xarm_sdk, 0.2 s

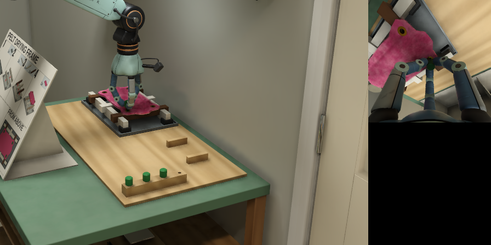R 651 27 83, -1 0 -100, -94 -33 1, 13, tips 0 -13 147, 14 8 147, -12 7 147. Base. Camera -61 -1477 732, 47 79 -39, 86 -51 3
arm.set_servo_cartesian([651.4, 27.5, 83.4, 179.2, 0.0, -70.9])
arm.set_gripper_position(77)
arm.move_thumb(0.0, -12.7, 146.8)
arm.move_index(14.2, 8.3, 146.6)
arm.move_middle(-12.2, 7.3, 146.8)
base.move(0.0, 0.0, 0.0)

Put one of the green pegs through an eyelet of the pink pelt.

arm.set_servo_cartesian([651.4, 27.5, 80.5, 179.2, 0.0, -70.9])
arm.set_gripper_position(2)
arm.move_thumb(0.0, -5.8, 143.8)
arm.move_index(5.4, 3.3, 142.8)
arm.move_middle(-4.4, 2.4, 142.9)
base.move(0.0, 0.1, 0.0)
